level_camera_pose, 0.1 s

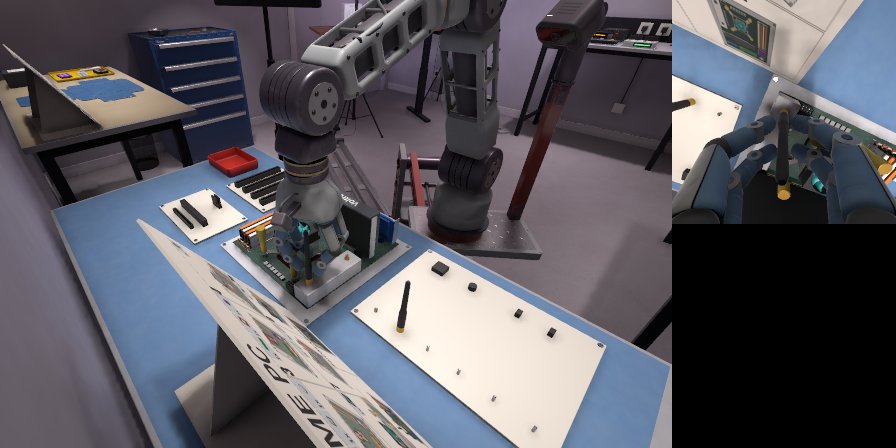R -40 360 406, 1 100 0, -94 1 34, 16, tips 19 -16 147, 18 16 147, -18 16 146, -18 -15 146. Base. Camera 439, 0 59 81, 100 1 0
R490590352501600500406501534016t500500500i500500500m500500500r500500500 B500500500

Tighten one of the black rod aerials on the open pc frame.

R490590352500600499406501534016m500499500
